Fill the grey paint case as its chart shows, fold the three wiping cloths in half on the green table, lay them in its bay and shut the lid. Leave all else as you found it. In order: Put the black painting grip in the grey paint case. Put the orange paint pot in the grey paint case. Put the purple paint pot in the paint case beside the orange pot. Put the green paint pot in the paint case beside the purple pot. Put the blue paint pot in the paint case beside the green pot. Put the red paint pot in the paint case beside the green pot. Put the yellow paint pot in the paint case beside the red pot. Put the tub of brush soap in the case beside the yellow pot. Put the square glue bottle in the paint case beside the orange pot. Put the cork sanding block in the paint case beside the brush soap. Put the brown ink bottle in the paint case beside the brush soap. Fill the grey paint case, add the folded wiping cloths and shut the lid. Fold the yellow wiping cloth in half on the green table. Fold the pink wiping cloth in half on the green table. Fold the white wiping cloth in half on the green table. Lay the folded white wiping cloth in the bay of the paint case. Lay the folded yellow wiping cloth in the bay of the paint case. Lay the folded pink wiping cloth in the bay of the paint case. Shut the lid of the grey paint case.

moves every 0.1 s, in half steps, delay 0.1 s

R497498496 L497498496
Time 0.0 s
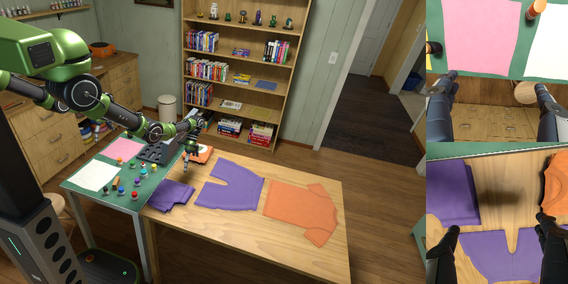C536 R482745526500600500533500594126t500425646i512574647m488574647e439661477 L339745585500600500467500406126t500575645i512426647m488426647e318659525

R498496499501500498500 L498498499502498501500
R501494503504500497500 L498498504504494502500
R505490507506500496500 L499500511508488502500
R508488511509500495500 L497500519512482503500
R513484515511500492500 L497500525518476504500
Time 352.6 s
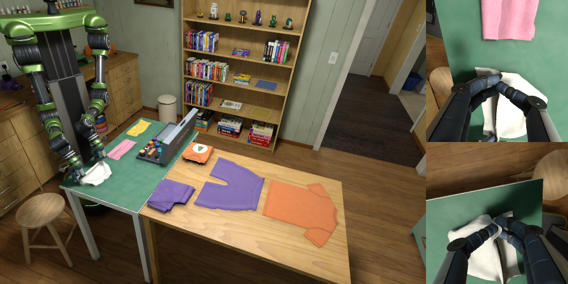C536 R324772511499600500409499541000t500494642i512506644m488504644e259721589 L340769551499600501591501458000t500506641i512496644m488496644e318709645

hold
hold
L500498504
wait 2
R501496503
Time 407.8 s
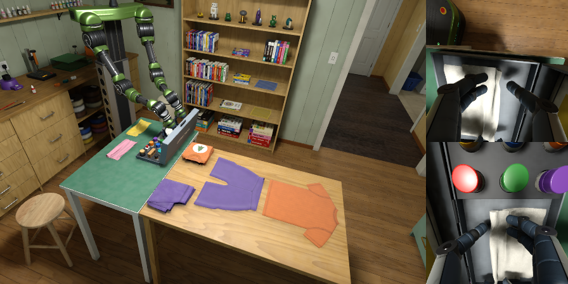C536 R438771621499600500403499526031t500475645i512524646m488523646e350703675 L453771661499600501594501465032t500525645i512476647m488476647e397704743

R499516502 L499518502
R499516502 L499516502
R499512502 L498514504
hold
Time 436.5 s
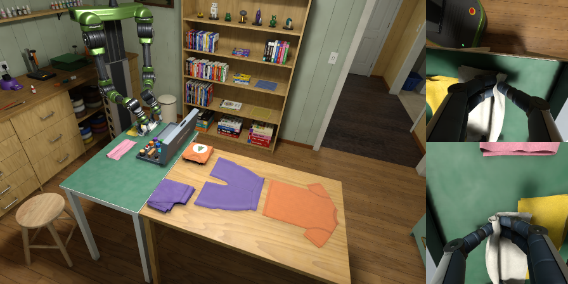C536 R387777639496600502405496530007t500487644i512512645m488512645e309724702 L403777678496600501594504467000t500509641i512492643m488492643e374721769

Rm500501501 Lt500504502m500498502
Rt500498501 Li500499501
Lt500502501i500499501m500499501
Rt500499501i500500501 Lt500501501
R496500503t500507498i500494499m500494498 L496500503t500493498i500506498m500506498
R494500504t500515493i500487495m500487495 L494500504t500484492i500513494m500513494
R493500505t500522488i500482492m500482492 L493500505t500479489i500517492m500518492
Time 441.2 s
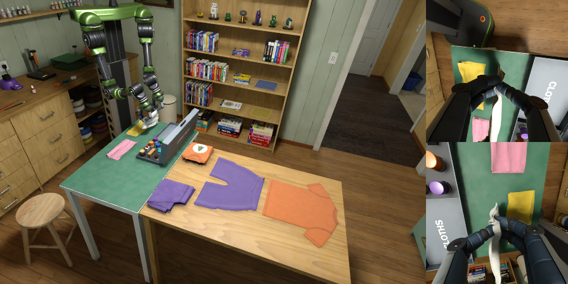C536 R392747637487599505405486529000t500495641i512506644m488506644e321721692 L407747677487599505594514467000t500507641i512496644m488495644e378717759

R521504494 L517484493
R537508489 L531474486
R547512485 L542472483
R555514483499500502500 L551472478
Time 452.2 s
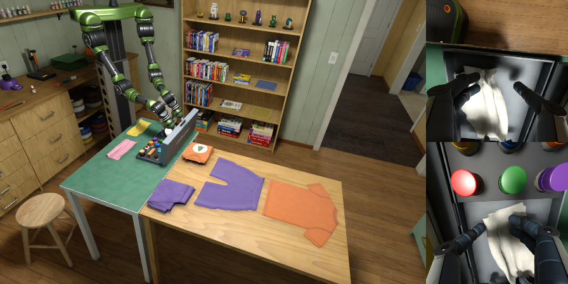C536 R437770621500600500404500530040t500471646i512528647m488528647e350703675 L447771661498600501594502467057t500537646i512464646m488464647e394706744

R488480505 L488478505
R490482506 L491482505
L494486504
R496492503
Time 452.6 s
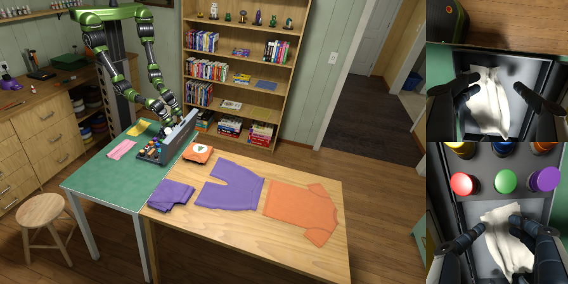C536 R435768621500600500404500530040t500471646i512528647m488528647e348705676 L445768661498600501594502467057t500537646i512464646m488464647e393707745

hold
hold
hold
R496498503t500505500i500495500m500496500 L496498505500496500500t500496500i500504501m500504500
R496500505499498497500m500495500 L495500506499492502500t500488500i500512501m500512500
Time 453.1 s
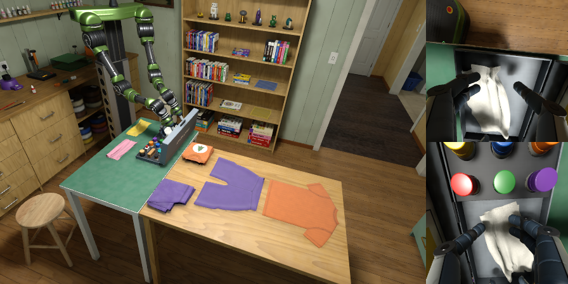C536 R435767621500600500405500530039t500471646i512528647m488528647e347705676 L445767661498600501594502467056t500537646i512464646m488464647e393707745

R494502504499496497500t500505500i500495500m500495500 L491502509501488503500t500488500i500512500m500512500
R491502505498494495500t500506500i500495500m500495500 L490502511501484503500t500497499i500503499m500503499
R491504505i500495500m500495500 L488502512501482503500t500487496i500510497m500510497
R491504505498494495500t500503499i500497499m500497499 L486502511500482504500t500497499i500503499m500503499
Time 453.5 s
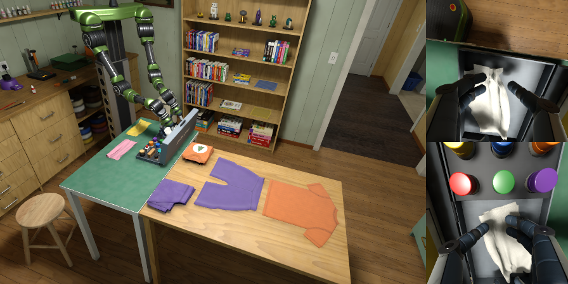C536 R434768622501600500404501528026t500479646i512521647m488522647e346706677 L444768662497600501596503473036t500527645i512474646m488474646e392707746

R491506505499494497500t500510497i500492498m500492498 L486504511500482504500t500488497i500510498m500510498
R492506503497494496500t500503499i500498499m500498499 L488504512500482504500t500503502i500499501m500499501
R492508503499494497500t500506498i500496499m500496499 L488506510501484503500t500497500i500502500m500503500
R492510503499496497500t500496501i500502501m500502501 L491510509501488503500t500505502i500497502m500497502
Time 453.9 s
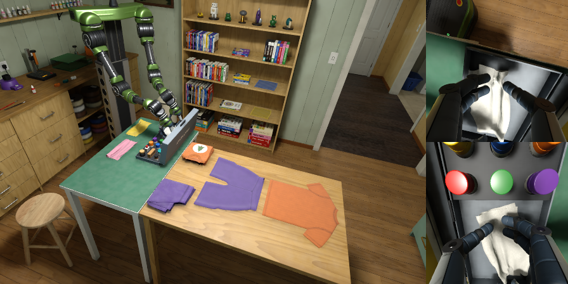C536 R433769622503600499403503525014t500485644i512516645m488516645e344708677 L442768664494600501598506482023t500520644i512480645m488480645e392707746

R494512504 L492512507501492503500
R496514505t500495502 L496514505m500497501
R498514504 L496516503
R499514502 L498516504500498500500
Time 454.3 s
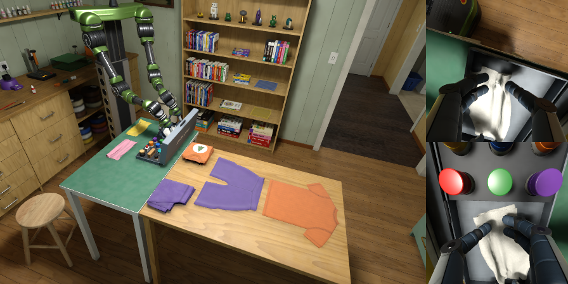C536 R433771622504600499403504523019t500481645i512518646m488518646e343709678 L441770665493600501599507487028t500523645i512478647m488478647e392707746

R499512502 L498516504
R499512502 L496512503
R499510502 L496510505
R499508502 L496508505
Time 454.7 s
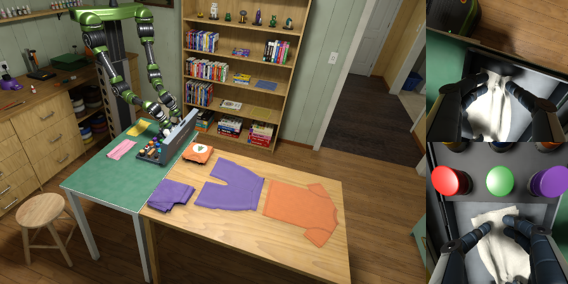C536 R433773622504600499403504523020t500481646i512518646m488518646e343708678 L441773665493600501599507488029t500523645i512478647m488477647e392707745

R499506502 L496508505
R499506502 L496508503
L496506503
R499504502 L496504503
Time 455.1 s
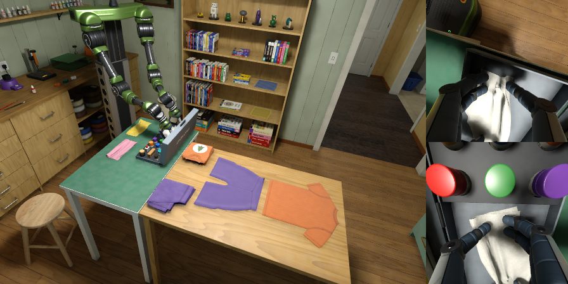C536 R433774622504600499403504523020t500481646i512518646m488518646e344708678 L440774665493600501599507488029t500523645i512478647m488477647e391707746

hold
hold
hold
hold
Rt500493500i500509501m500509501 Lt500510501i500491500m500492500
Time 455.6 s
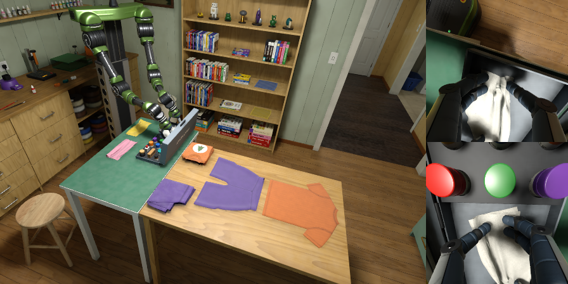C536 R433775622504600499403504523020t500481646i512517646m488518646e344708677 L440775665493600501599507488029t500523645i512478647m488477647e391707746

Ri500511500m500510500 L502502501t500519500i500485500m500485500
R502500501t500494500i500511500m500510500 L504502502500500500500t500521500
Ri500508500m500507500 L508502502t500518500
R504500500i500506501m500505500 L510502503t500512500
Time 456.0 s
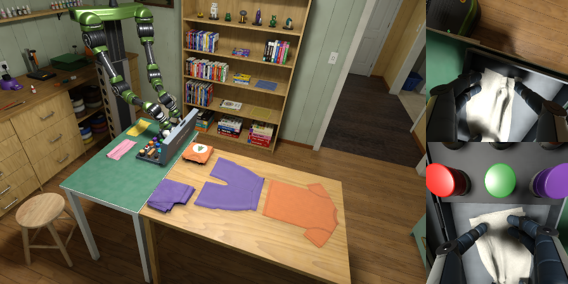C536 R433775622504600499403504523034t500475646i512525646m488525646e344708677 L440774665494600501599506487054t500537645i512466647m488466647e391707745

R504500500 L510502503500500500500
R505500498501498503500t500501500 L510502503501500498500t500503500
Rt500506499i500497500m500497500 L510502503t500499500
R504500497t500510497i500493499m500492499 L510502503t500497500
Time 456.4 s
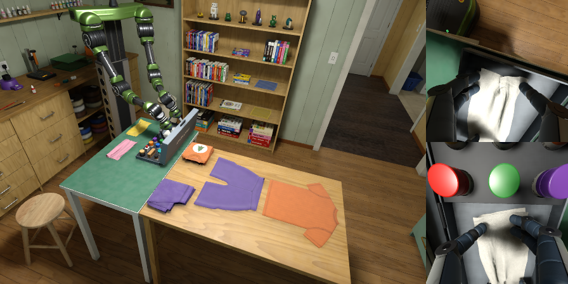C536 R434775622503600499403503523038t500474646i512530646m488530646e345707677 L442775665495600501599505487067t500547645i512463647m488463647e392707745

R504500497t500512496i500489498m500489498 L510502503t500496500
Rt500508498i500492499m500492499 L508500502498500499500t500496500
R503498499t500502500i500496500m500497500 L507500504t500496501
Rm500499501 Lt500499501i500501500m500501500
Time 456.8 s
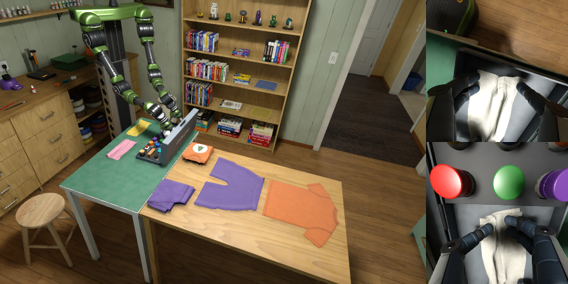C536 R434775621503600500403503523018t500485642i512521645m488520645e346706676 L443775665495600501599505487063t500542645i512463647m488463647e392706745

Rt500498502i500501501m500500501 L503500504500500500500t500495500i500505499m500505499
R501498503t500498502 Lt500498500i500499500m500499500
Rm500501501 Li500498500m500498500
hold
Lm500499500
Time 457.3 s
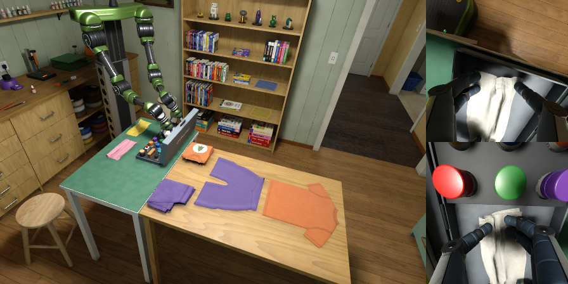C536 R435775621503600500403503523020t500483645i512520646m488520646e346706676 L444775665496600500599504487058t500538645i512463647m488463647e392707745

hold
Rt500499500
Lt500504500i500496500m500496500
R499498502499502502500t500496500i500502500m500502500 Lt500508500i500493500m500493500
R500498500t500491501i500506501m500506501 L502500501t500509500
R503498499501500503500t500489501i500508501m500508501 L504500500500500500500t500508500
R503498499501500503500t500491500i500507500m500508500 L506500501t500506500
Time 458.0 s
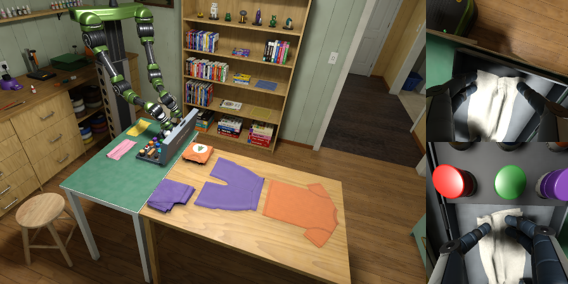C536 R435775621502600499403502523026t500479645i512522646m488522646e347706676 L444775665496600500599504487070t500544645i512457647m488457647e392707745

R504500500t500495500i500506500m500507500 L506500501
R503500499500500504500i500504500m500504500 L506500501
R503498499m500501500 Lt500501501
R503498499t500499500m500501500 L504500500t500500501
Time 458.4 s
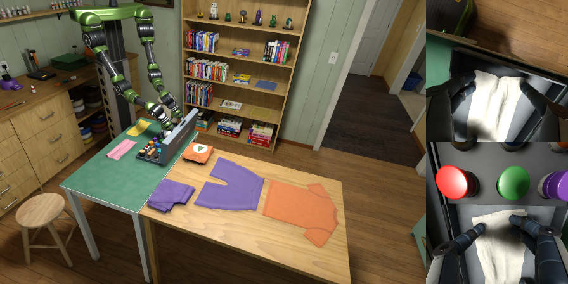C536 R435775620501600500403501523041t500471645i512529646m488529647e348704675 L445775664496600501599504487076t500549645i512456647m488456646e393706744

Ri500502501 L502500501500500500500t500499501
Ri500501501m500499500 Lt500498500
Rt500499500i500499500m500499500
Lt500498500
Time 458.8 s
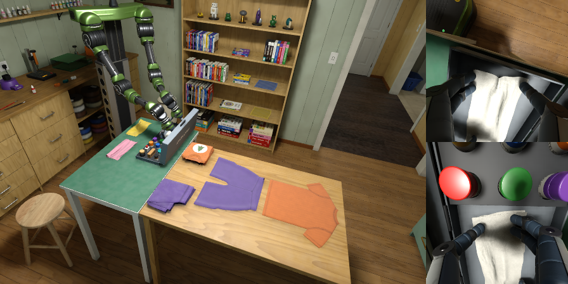C536 R436775620500600500403500523043t500471645i512531647m488530647e349703674 L445775664496600501599504487075t500548646i512456647m488456646e393706744

Rt500498500i500498500
Lt500498500
hold
Lt500498500
Rt500501500 Lt500498500
R499494502 L499496502
R498490504 L499490502t500498500
R496482503 L496482503
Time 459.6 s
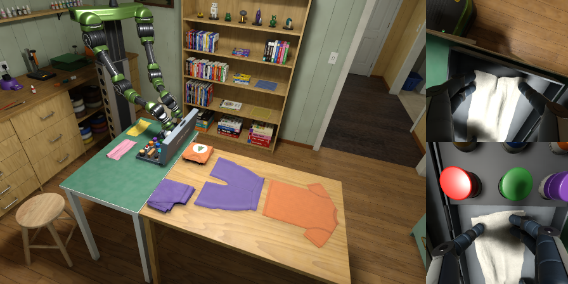C536 R436775620500600500403500523042t500470645i512529647m488529647e349703674 L445775664496600501599504487073t500546646i512456647m488456646e393706744

R494474504 L495474502
R491466505 L493466501t500501500
R486458506 L491460500
R479454507500502500500 L486456502499502497500
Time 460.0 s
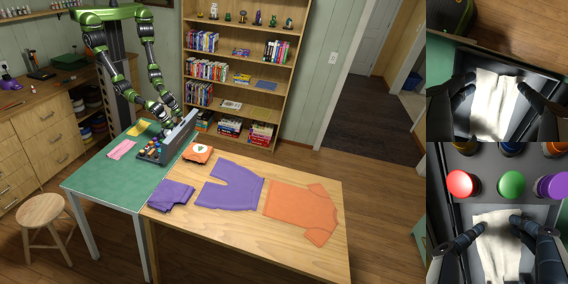C536 R435772620500600500403500523042t500470645i512529647m488529647e348704675 L445772664496600500599504487072t500545646i512456647m488456646e393706744

R471452510 L482454500499504497500
R466452510500504500500 L478452500500508496500
R463456511500504500500 L476454499500508496500
R466460510500504500500 L478458500500510496500
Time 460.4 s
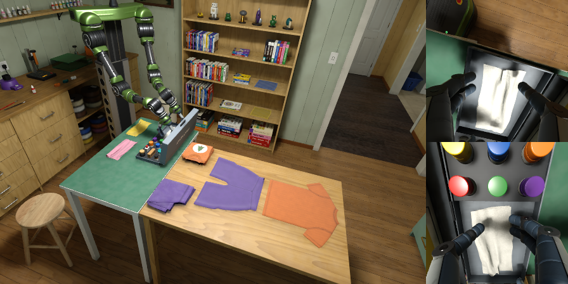C536 R432765621500600500403500524042t500470645i512529647m488529647e345708677 L443765664497600500599503486072t500545646i512456647m488456646e391707746

R469468509500504500500 L479466501500508496500
R479476507 L486476502499506497500
hold
hold
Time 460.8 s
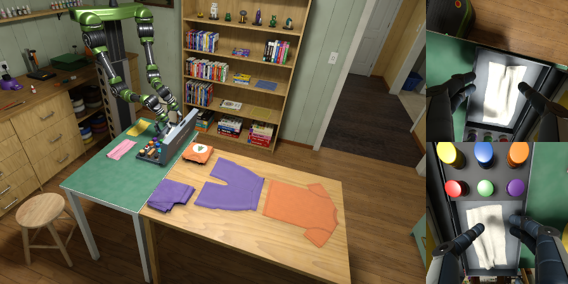C536 R427760623500600500403500526042t500470645i512529647m488529647e341710679 L439759664500600500598500481072t500545646i512456647m488456646e389709747

hold
hold
R483498507t500496500i500504500m500504500 L481498506t500496500i500504500m500504500
R463498513500502500500 L463498511500502500500t500489500i500511500m500511500
R439498519i500504500 L439498519t500492500i500506500m500506500
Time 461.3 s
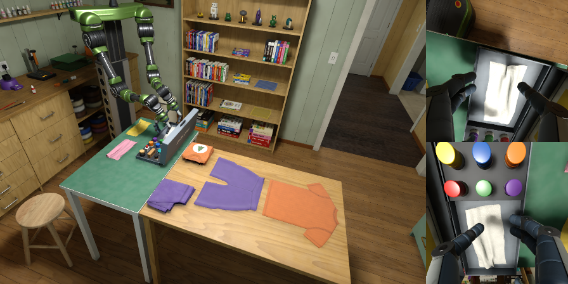C536 R426759623500600500404500526045t500468645i512530647m488530647e340711679 L438759664500600500598500481068t500543646i512458647m488458646e389709747

R422498524 L423500525500504500500t500498500i500502500m500502500
R409498527500502500500 L413498529500504500500t500496500i500503500m500503500
R401498530 L405500529500504500500t500485497i500512498m500512498
R397500532500502500500 L403500530500506500500t500497500i500503500m500503500
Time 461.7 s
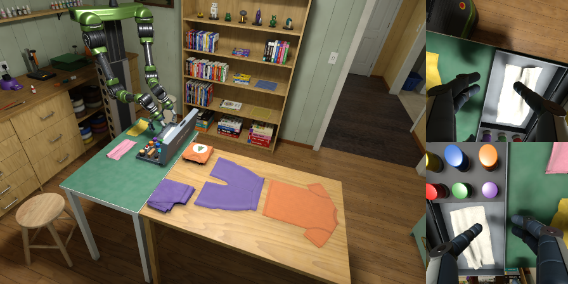C536 R414759626500600500404500527050t500466645i512533647m488532647e332716684 L427759667500600500598500479054t500536646i512465647m488464646e384713752

R397500532 L400500531t500494499i500506500m500506500
R397500532500502500500 L399500533500506500500t500505501i500497501m500497501
R397498532 L399500533
R397500532501504503500 L402500532500504500500
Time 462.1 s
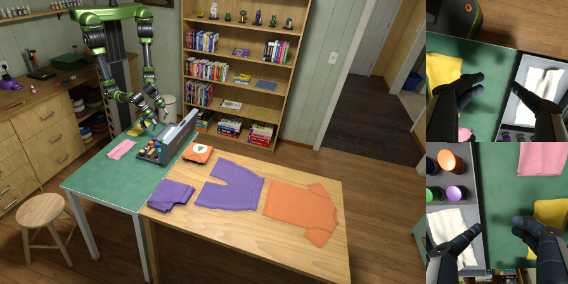C536 R401759630501600500404501528050t500466645i512533647m488532647e320721692 L414759671500600500597499476043t500530645i512470646m488470646e378717759

R402502532 L405502529500504500500
R408506529 L411506528500506500500t500501500
R413508527500502500500 L415510528
R419512525500504500500 L419512525501506503500
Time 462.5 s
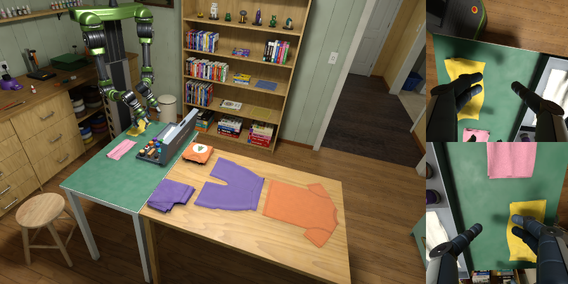C536 R385760635500600500404500530050t500466645i512533647m488532647e310724700 L399759675501600500597499474049t500533645i512467647m488467647e372720765

R423514525 L422514524501506503500
R425516526 L424516523501506503500
R428516525500502500500 L427518522500506500500
R430516524499502502500 L430518521500506500500
